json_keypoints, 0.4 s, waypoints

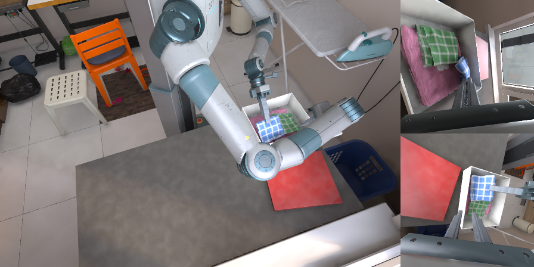R 560 -116 192, -23 29 -93, -57 73 37, 30. L 398 -66 114, 47 -61 -63, 39 -50 77, 4. Base. Camera 383 -759 1048, -24 48 -85, 94 34 -7
{"right": {"points": [588.0, -150.8, 303.1, 574.2, -134.0, 182.5, 545.6, -97.4, 201.2]}, "left": {"points": [341.4, 7.6, 190.1, 403.0, -71.7, 123.4, 393.7, -59.9, 105.0]}, "base": [0.0, 0.0, 0.000]}

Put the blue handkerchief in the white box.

{"right": {"points": [587.8, -151.1, 303.2, 574.0, -134.2, 182.6, 545.4, -97.6, 201.3]}, "left": {"points": [333.0, 21.1, 177.9, 390.0, -52.4, 100.9, 378.9, -38.3, 83.3]}, "base": [0.1, 0.1, 0.001]}
